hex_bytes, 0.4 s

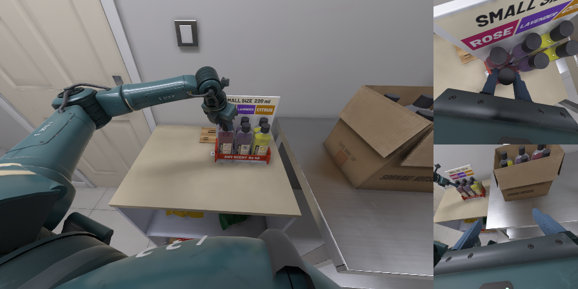R 507 98 -59, -7 59 81, 100 3 6, 110. L 36 323 461, 28 89 35, 79 -1 -61, 32. Base. Head 20 42. Camera 507, 0 68 74, 100 0 0

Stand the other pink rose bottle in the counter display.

8008008008008008000007F47F982B800800800979800800800800800
